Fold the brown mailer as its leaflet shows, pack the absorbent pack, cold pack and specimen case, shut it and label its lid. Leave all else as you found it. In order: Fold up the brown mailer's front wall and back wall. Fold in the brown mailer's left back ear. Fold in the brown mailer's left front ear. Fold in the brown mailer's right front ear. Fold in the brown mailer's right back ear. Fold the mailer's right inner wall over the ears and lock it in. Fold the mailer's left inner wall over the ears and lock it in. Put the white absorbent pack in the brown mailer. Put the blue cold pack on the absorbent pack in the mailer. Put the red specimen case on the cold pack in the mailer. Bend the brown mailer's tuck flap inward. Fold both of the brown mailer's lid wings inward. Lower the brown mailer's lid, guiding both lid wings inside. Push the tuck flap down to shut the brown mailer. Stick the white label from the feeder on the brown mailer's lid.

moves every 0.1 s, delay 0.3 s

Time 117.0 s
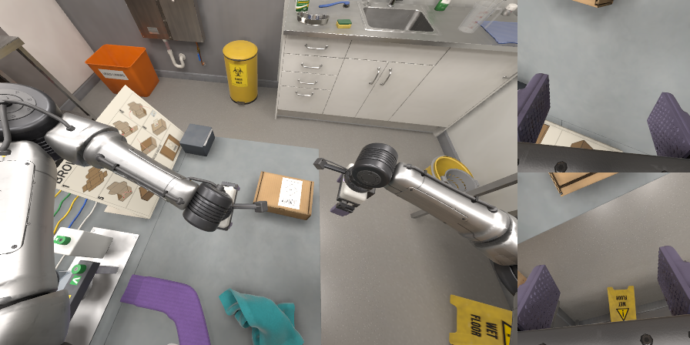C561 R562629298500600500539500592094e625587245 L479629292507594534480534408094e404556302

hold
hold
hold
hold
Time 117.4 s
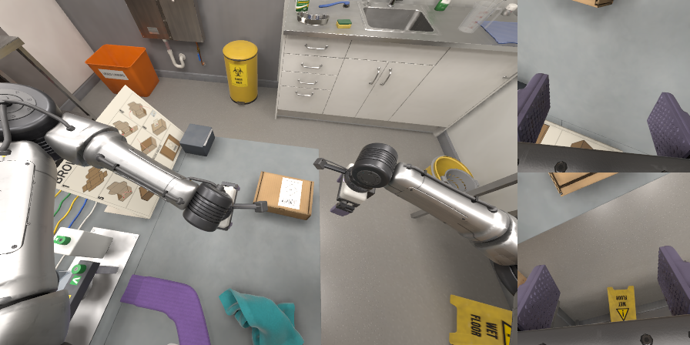C561 R562629298500600500539500592094e625587245 L479629292507594534480534408094e404556302

done
